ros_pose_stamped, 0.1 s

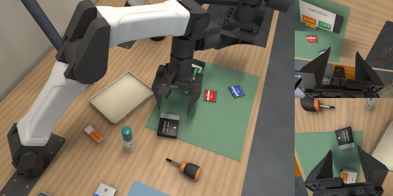R 346 -28 862, 4 -25 -97, -99 -17 0, 75. L 399 239 913, -4 0 -100, 0 100 0, 75. Camera 452 -402 1417, -27 54 -80, 92 40 -3
right_pose: {position: {x: 0.3465, y: -0.0284, z: 0.8625}, orientation: {x: 0.758, y: -0.639, z: 0.099, w: 0.085}}
right_gripper: {position: 0.0750}
left_pose: {position: {x: 0.3985, y: 0.2394, z: 0.9131}, orientation: {x: -0.002, y: -1.000, z: -0.001, w: 0.020}}
left_gripper: {position: 0.0750}

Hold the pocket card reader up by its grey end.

right_pose: {position: {x: 0.3480, y: -0.0251, z: 0.8617}, orientation: {x: 0.777, y: -0.616, z: 0.101, w: 0.087}}
